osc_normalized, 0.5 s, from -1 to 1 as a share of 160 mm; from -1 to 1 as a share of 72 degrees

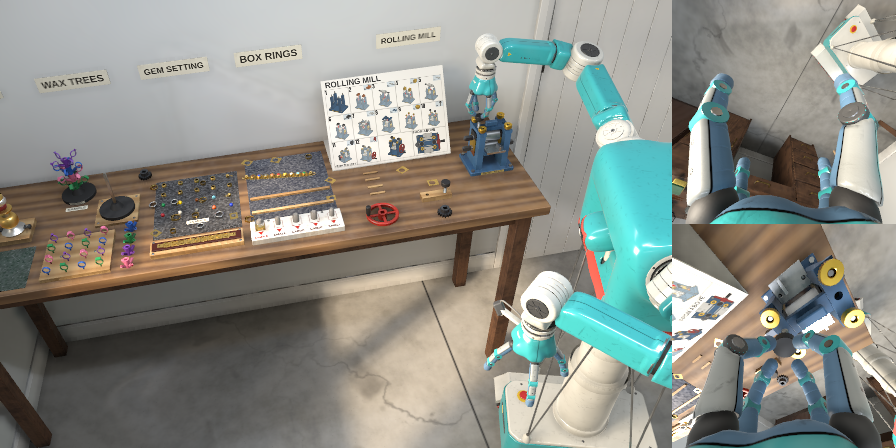R 391 -543 212, 1 1 -100, -44 90 0, 28, tips 0 -20 122, 22 0 122, 0 21 123, -19 0 123. L 347 431 227, 1 0 -100, 0 -100 0, 126, tips 0 73 123, 73 0 123, 0 -73 123, -73 0 123. Base. Camera 579 1159 1252, 13 -73 -67, -99 -13 -5

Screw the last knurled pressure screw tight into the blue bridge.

[0.305, 0.550, -0.031, 0.000, 0.000, 0.449, 0.39, 0.000, -0.024, 0.007, 0.011, 0.000, 0.006, 0.000, 0.011, 0.000, -0.025, 0.000, -0.001, 0.000, 0.000, 0.000, 0.000, 0.000, 0.000, -1.00, 0.000, 0.000, 0.000, 0.000, 0.000, 0.000, 0.000, 0.000, 0.000, 0.000, 0.000, 0.000, 0.000, 0.000, 0.000]
